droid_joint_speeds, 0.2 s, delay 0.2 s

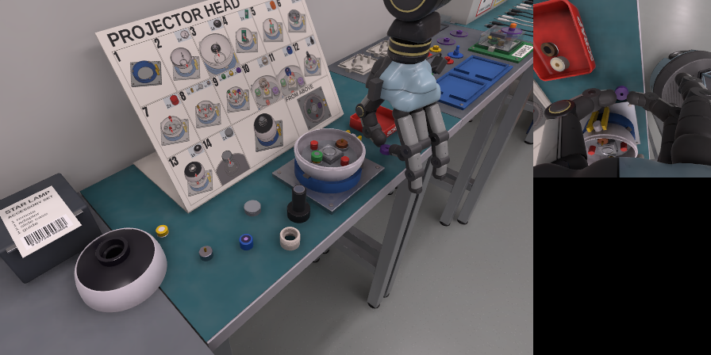R joints 85 54 50 106 -56 49 -164, 488 -481 29, -1 0 -100, -93 36 1, 15, tips 0 -21 158, 30 95 176, 0 18 160, -30 98 175. Torso joints 478. Camera 313 72 439, 49 -57 -66, -78 -62 -4

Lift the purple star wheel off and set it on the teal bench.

[-0.01, 0.02, 0.00, 0.00, -0.03, -0.01, 0.02, 1.00, 0.000, 0.000, 0.000, 0.000, 0.000, 0.000, 0.000, 0.000, 0.000, 0.000, 0.000, 0.000, 0.001]
